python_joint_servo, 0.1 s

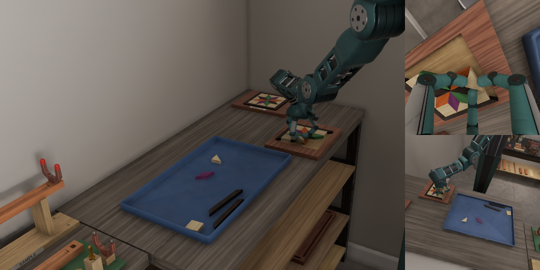R joints 38 37 48 -38 -100 -71, 403 -340 34, -1 0 -100, 86 51 -1, 20, tips 0 -19 136, 16 9 136, -15 9 136. Torso joints 789. Base. Camera -191 1090 791, 53 -73 -43, -82 -57 -5
arm.servo_j([0.667, 0.643, 0.844, -0.659, -1.745, -1.231])
arm.gripper.move(0.020)
arm.move_thumb(0.000, -0.019, 0.136)
arm.move_index(0.016, 0.009, 0.136)
arm.move_middle(-0.015, 0.009, 0.136)
torso.move(0.789)
base.move(0.000, 0.000, 0.000)

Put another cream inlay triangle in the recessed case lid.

arm.servo_j([0.665, 0.647, 0.838, -0.658, -1.744, -1.227])
arm.gripper.move(0.017)
arm.move_thumb(0.000, -0.018, 0.136)
arm.move_index(0.015, 0.007, 0.135)
arm.move_middle(-0.014, 0.008, 0.136)
